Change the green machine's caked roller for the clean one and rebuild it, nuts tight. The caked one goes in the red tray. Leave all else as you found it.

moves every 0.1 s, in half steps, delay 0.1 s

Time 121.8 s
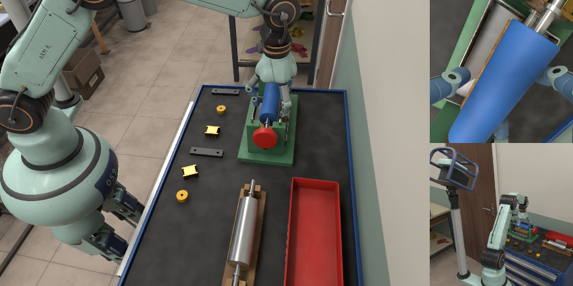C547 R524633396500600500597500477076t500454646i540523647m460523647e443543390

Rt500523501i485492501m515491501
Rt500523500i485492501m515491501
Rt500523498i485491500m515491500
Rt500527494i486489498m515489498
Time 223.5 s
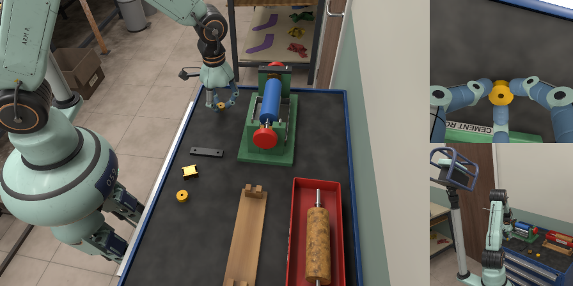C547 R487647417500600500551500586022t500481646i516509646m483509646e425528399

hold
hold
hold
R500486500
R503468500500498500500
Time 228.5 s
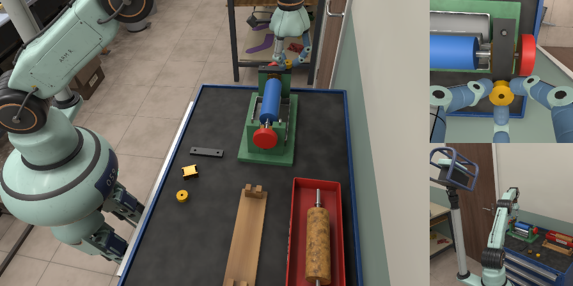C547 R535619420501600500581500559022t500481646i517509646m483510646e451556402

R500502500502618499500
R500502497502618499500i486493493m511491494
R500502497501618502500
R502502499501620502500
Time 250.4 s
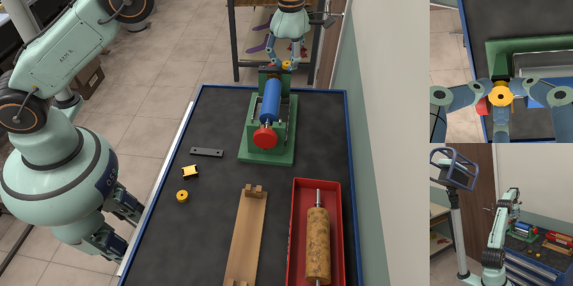C547 R536619420501600500414501448022t500481647i516509646m483509646e451556402

R497498500500524500500
hold
hold
Rt500509496i489497495m510493495
R497500500500488500500t500503499i496499499m503498499
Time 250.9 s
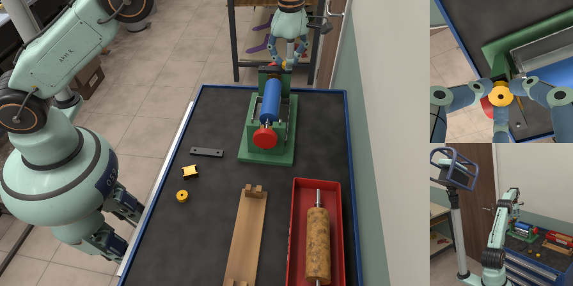C547 R536619420501600500409501458022t500481647i516509646m482509646e450555402

R497500500500446500500t500499500i501500500m499501500
R498500501498404501500t500497500i503501500m498502500
R498500501498386501500t500496500i504502500m497503500
R500500500500380500500
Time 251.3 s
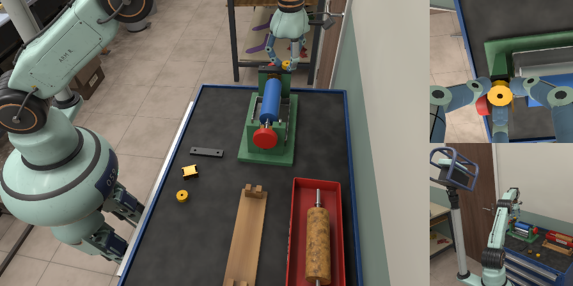C547 R535619420500600500439500421027t500478647i518510646m481510646e451556402

R500500500500380500500i502501500
R500500500500380500500i502501500
R500500500500382500500i502501500
R500500500500380500500
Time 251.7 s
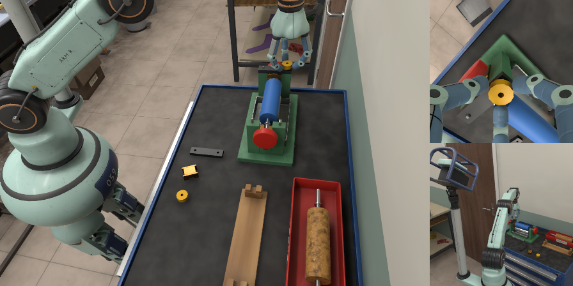C547 R535619420500600500524500403033t500476647i520511646m478512647e451556402

R500500500500380500500i501501500
R500500500500380500500
R500500500499382498500
R500500500499384498500
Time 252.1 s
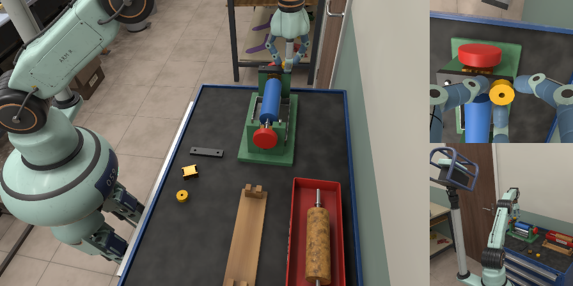C547 R535619420500600500586500450034t500476647i522512646m478512647e451556402

R500500500498382501500
R500500500498380501500
R500500500500382500500
R500500500500384500500
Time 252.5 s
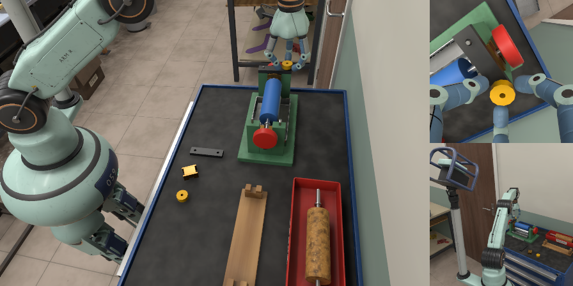C547 R535619420501600500589500546034t500476647i522512646m478512647e450555402

R500500500498382501500
R500500500498380501500
R500500500500382500500
R500500500500382500500
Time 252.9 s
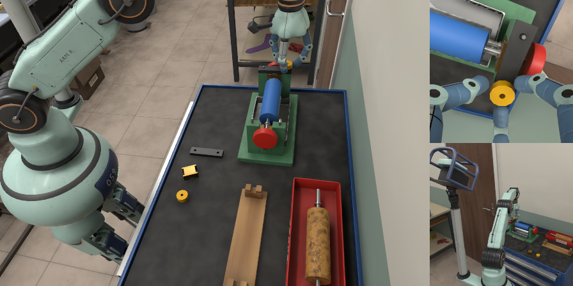C547 R535619420500600500531500595034t500476647i522512646m478512647e451556402

R500500500499382498500
R500500500499380498500
R500500500500380500500
R500500500500392500500
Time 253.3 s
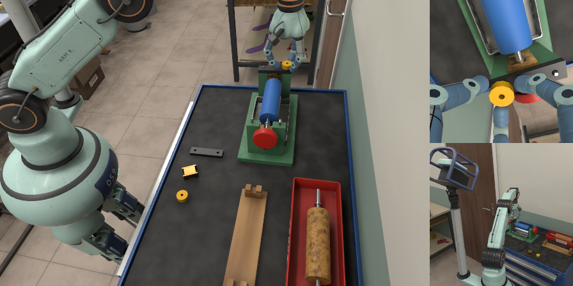C547 R535619420501600500444501583034t500476647i522512646m478512647e450555402

R500500500500432500500
R500500500500476500500
R500500500
hold
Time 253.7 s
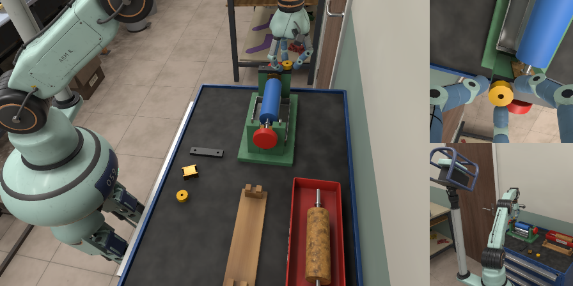C547 R535619420501600500410500544034t500476647i522512646m478512647e450555402

Rt500506499i496498500m505498500
hold
Rt500506500
R500500500500502500500t500499500i496498500
R500500500500504500500t500499500m500500499
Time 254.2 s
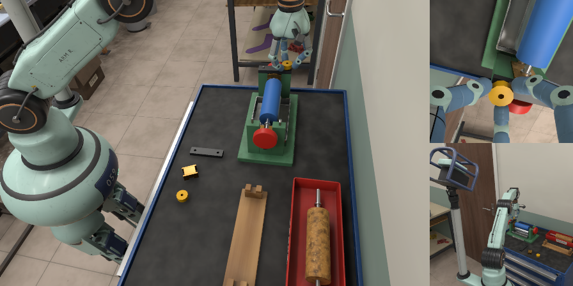C547 R535619420501600500410500545026t500480647i518510646m481511647e450555402

Ri496498500
R500500500500510500500t500505499i497498499m505497498
R500500500500552500500t500510496i491495495m511493495
R500500500500594500500t500511496i489494494m513492494
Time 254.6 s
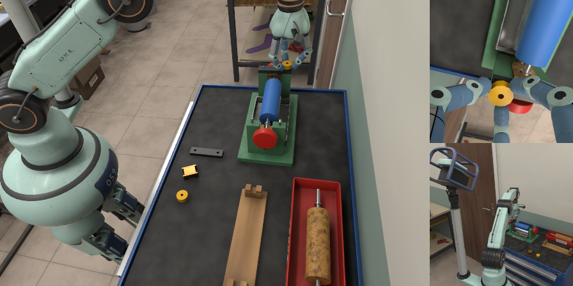C547 R535619420501600500415500553024t500480647i517509647m482511646e450555402

R500500500500612500500i488494494m513492494
R500500500500618500500t500511495i487493493m514491493
R500500500500620500500t500512495i485492492m516490492
R500500500500620500500t500513494i484492491m516489491
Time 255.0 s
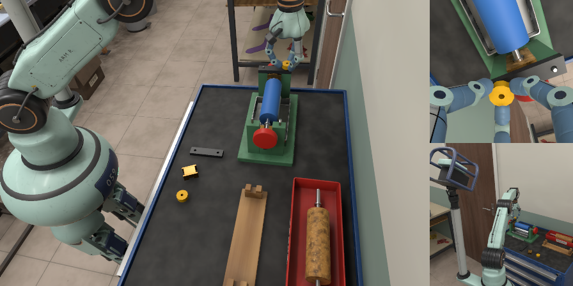C547 R535619420501600500484501599022t500482646i516509646m483511646e450555402

R500500500502618499500
R500500500502618499500t500512494
R500500497501616502500
R502500499501620502500
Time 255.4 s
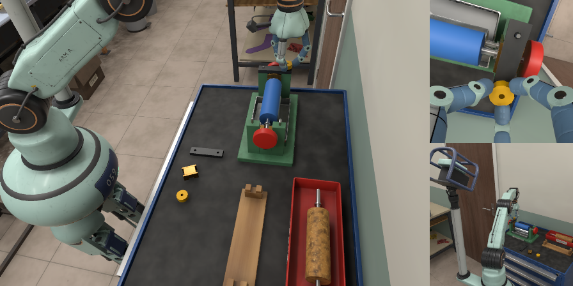C547 R535619420501600499557500582022t500482646i516509646m484511646e450555402

R502500499500620500500
R499500498502618499500
R500500497502618499500
R500500497500618500500i483493492
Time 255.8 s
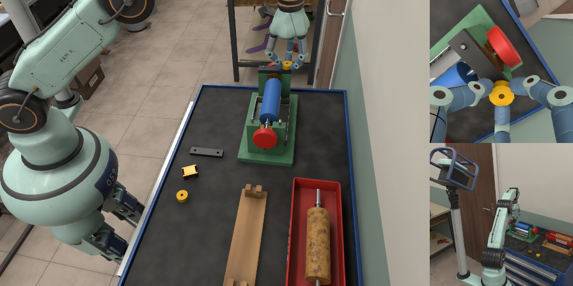C547 R535619420501600500600499495022t500482646i517509646m484511646e451556402

R500500497500620500500
R499500498500620500500
R499500498500616500500
R500500497500618500500
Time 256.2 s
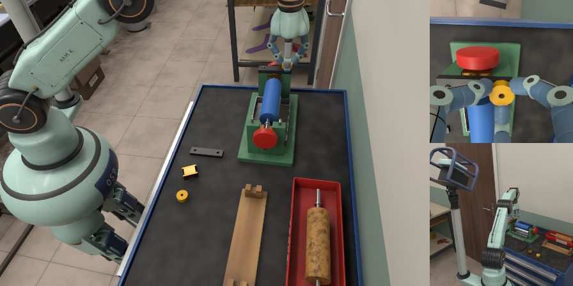C547 R535619420500600500558500419022t500481646i517509646m484511646e451556402

R499500498502618499500i482494491m514489492
R498500497502618499500
R498500497500618500500
R499500498501620502500
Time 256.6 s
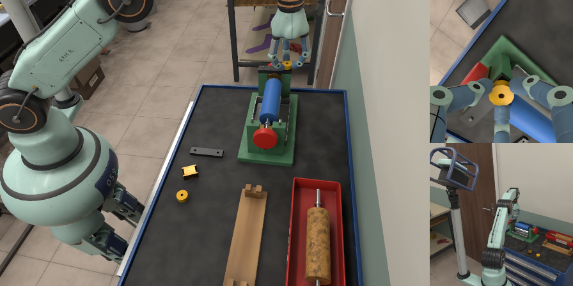C547 R536620420501600500474501403022t500481646i517508646m484510646e450555402

R499500498500620500500
R499500498500610500500
R499500498500568500500t501513494i482498492m513487492
R497500500500524500500t501513494i481501492m512484492
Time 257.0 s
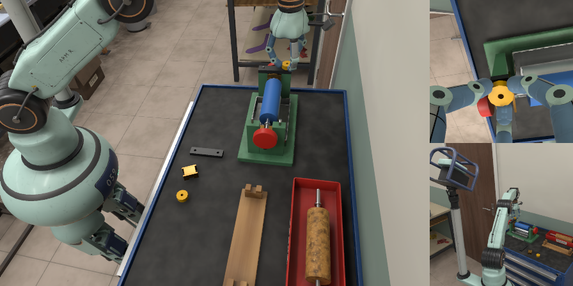C547 R536620420501600500411501453022t500481646i518505646m486514646e450555402

hold
Rt501513494i480502492m510482492
Rt501510496i487498494m510490494
R500498500t500503499i495500499m503495499
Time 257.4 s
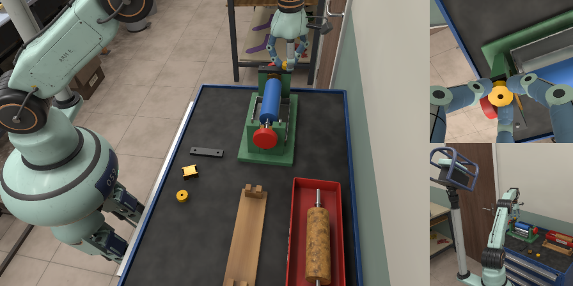C547 R535620420501600500410501457022t500481646i517505646m486513646e450555402

R500496500t500499500i501500500m499501500
R498494501t500497500i502502500m497501500
R498492501t500495500i504503500m496502500
R500482500t500483500i514512500m483506500
